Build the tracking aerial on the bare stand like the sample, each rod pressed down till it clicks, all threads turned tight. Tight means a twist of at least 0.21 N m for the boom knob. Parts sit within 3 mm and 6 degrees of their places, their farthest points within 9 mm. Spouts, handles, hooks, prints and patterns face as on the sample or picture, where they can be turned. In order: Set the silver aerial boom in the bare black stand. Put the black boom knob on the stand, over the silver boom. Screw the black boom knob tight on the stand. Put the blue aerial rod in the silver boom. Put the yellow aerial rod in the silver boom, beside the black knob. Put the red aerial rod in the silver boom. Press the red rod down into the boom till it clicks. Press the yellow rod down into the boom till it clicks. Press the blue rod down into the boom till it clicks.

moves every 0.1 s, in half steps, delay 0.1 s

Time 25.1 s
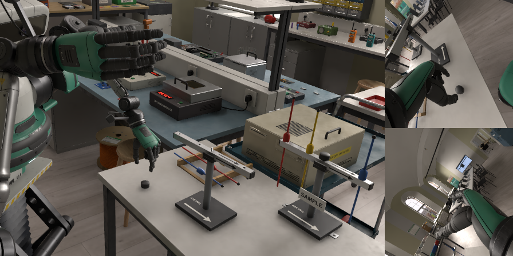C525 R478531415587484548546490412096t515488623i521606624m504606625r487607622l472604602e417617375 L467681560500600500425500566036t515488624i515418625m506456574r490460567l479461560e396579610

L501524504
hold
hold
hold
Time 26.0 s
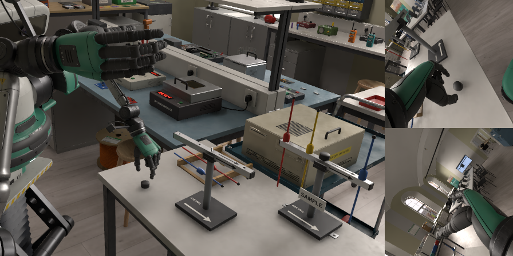C525 R478531415587484547546490412096t515488623i521606624m504606625r487607622l472604602e417617375 L468685561500600500425500566036t515488624i515418625m506456574r490460567l479461560e398581610

hold
L499526496t500494500i500505500
L500552494499498502500
L500556494i500505500
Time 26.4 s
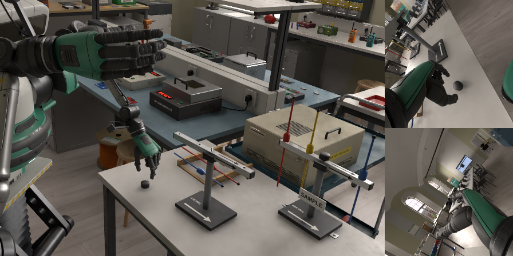C525 R478531415587484547546490412096t515488623i521606624m504606625r487607622l472604602e417617375 L468689561500600500425500566032t515485624i515421625m506456574r490460567l479461560e401584611

L500544500t500496500i500505500
L500524500i500505500
Lt500497500i500505500
Lt500497500i500505500
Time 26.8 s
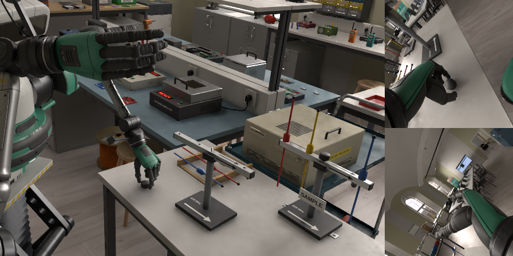C525 R478531415587484548546490412096t515488623i521606624m504606625r487607622l472604602e417617375 L468697560499600500425500566024t515481624i515427626m506456574r490460567l479461560e404588611

L499498502t500496500i500505500
Lt500496500i500505500
Lt500496500i500505500
Lt500496500i500506500
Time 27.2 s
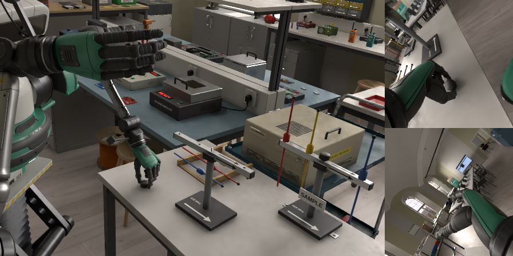C525 R478531415587484547546490412096t515488623i521606624m504606625r487607622l472604602e417617375 L468697561500600500425500566018t515477624i516432626m506456574r490460567l479461560e404588611

Lt500497500i500504499r500500499l500500499
Lt500492498i501509497m500500498r500500497l500500498
Lt501486496i502513495m500500497l501500497
L501494498m500500497r500500497
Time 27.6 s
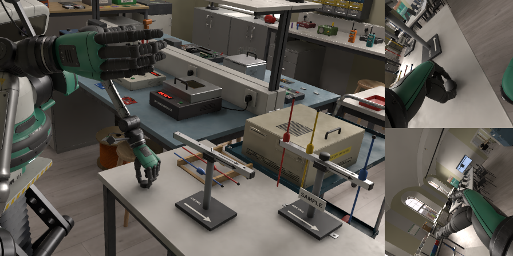C525 R478531415587484547546490412096t515488623i521606624m504606625r487607622l472604602e417617375 L468697561500600500425500566016t515476624i515435625m506456573r490460565l479461558e404588611

L502468492t501485496i502513496m500500497r500500497l501499497
L502436484m500500497r500500497
L503416466t501486497m500500497r500500497l500500498e467470499
L506408450m500500497r500500497l500500498e467480499
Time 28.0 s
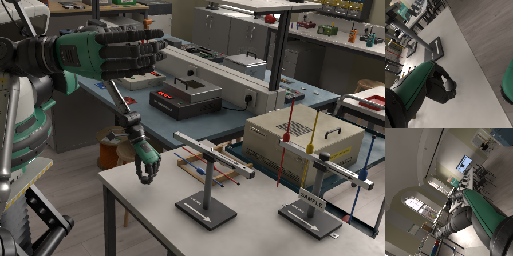C525 R478531415587484547546490412096t515488623i521606624m504606625r487607622l472604602e417617375 L468688558500600500425500566015t516475624i516435625m506456569r490460561l479460555e399583611

L510408441500494500500
L516414436499486502500m500500497r500499497l500499498
L525416434499482502500
L531418434500478500500m500500497l500499498
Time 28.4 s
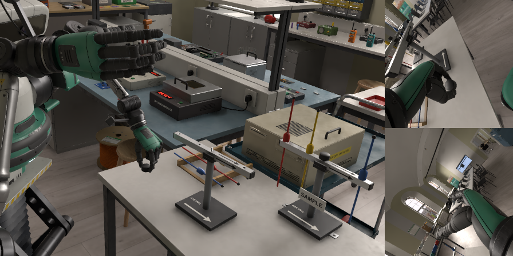C525 R478531415587484547546490412096t515488623i521606624m504606625r487607622l472604602e417617375 L471668546499600500420499560015t516475624i516435625m506456566r491460558l479459553e397583611

L542420439500474500500m500499498r499499499
L552420448500470500500
L562424457500468500500
L571426468500466500500m500500499r500498499
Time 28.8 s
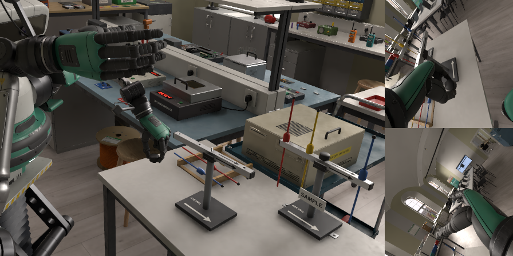C525 R478531415587484547546490412096t515488623i521606624m504606625r487607622l472604602e417617375 L481651533500600500410500543015t516475624i516435625m506455563r490459557l478459551e409591610

L581430479500466500500
L587434487500466500500
L591440494502466501500e588526460
L594444499502468499500
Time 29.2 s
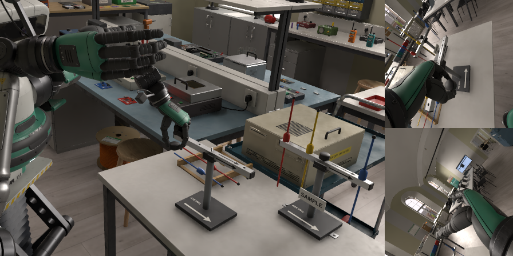C525 R478531415587484547546490412096t515488623i521606624m504606625r487607622l472604602e417617375 L498636529499600499402499518015t516475624i516435625m506455562r490457556l478459551e428599603

L598454500502470499500
L595470502501472498500
L575500500501480498500
L548528499502490499500
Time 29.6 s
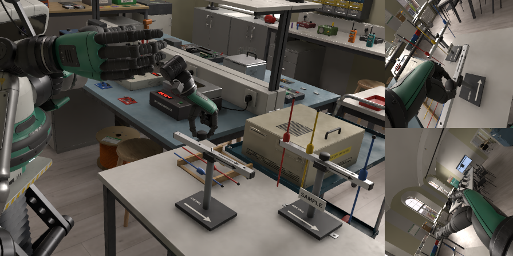C525 R478531415587484547546490412096t515488623i521606624m504606625r487607622l472604602e417617375 L518627529500600499400500497015t516475624i516435625m506455562r490457556l478459551e443602593

L523528500
hold
hold
hold
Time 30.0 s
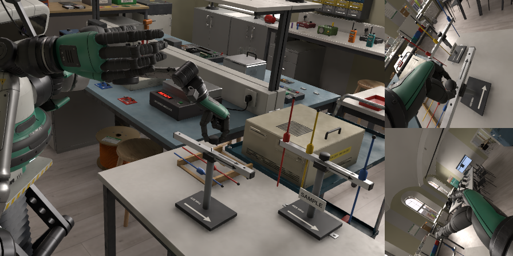C525 R478531415587484547546490412096t515488623i521606624m504606625r487607622l472604602e417617375 L523631529500600500400500494015t516475624i516435625m506455562r490457556l478459551e444603591

hold
hold
hold
L499502502
hold
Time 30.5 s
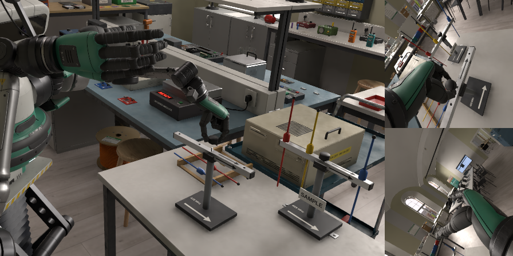C525 R478531415587484547546490412096t515488623i521606624m504606625r487607622l472604602e417617375 L523632529500600500400500494015t516475624i516435625m506455562r490457556l478459551e444603592

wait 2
L499500498
L499506498
L499510498
L498510499
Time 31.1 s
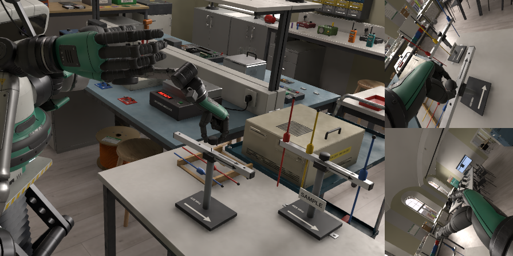C525 R478531415587484547546490412096t515488623i521606624m504606625r487607622l472604602e417617375 L523633529500600500400500494015t516475624i516435625m506455562r490457556l478459551e444604592

L498510499
L500512500
L500512500
L500510500
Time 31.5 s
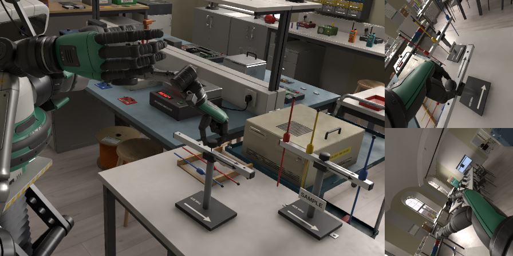C525 R478531415587484547546490412096t515488623i521606624m504606625r487607622l472604602e417617375 L522635529500600500400500494015t516475624i516435625m506455562r490457556l478459551e444604592

L498510499
L498510499
L500506500
L500498500
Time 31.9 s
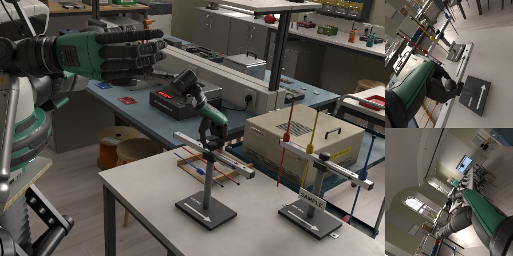C525 R478531415587484548546490412096t515488623i521606624m504606625r487607622l472604602e417617375 L522637529500600500400500494015t515475624i516434625m506455562r490457556l478459551e443605592

hold
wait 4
Lt501488497i501511497m500500501r500500501l500500501
Lt500502500i500498500m500500502
Lt500505500i500495500m500500503r500501502l500501502
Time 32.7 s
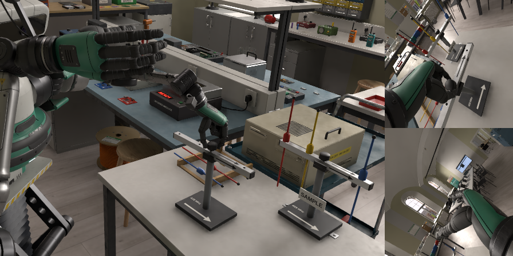C525 R478531415587484547546490412096t515488623i521606624m504606625r487607622l472604602e417617375 L522637529500600500400500494016t515476624i515433625m506455563r490457557l478459552e443605592

Lr500501502
Lt501503500i499498500m500500502r500501502l501501502
Lt502501500m500501502r500500502l501500502
hold
Lt501495499i500505499r500500501
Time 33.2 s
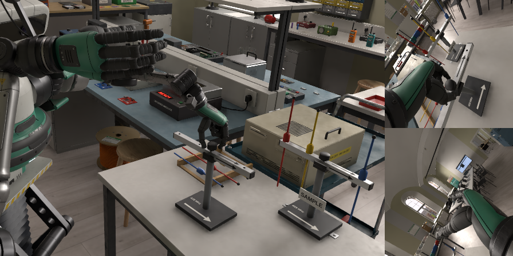C525 R478531415587484547546490412096t515488623i521606624m504606625r487607622l472604602e417617375 L522637529500600500400500494022t517480624i515430625m506456567r490458560l479460555e443605592

Lt500487498i501512498m500500501r500500501l500500501
Lt500482497i502518497
Lt497483497i503517496m500499501
Lr500500501
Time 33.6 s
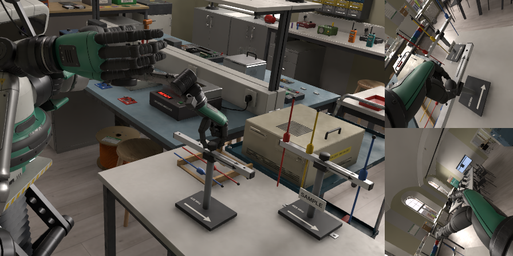C525 R478531415587484547546490412096t515488623i521606624m504606625r487607622l472604602e417617375 L522637529500600500400500494015t516475624i515434625m507456568r490458561l478460555e443605592

Lt496483496i504517495m500500501
Li504517494
Lt496481496i504518494
Lt497480496i504518494m500500501l501500501
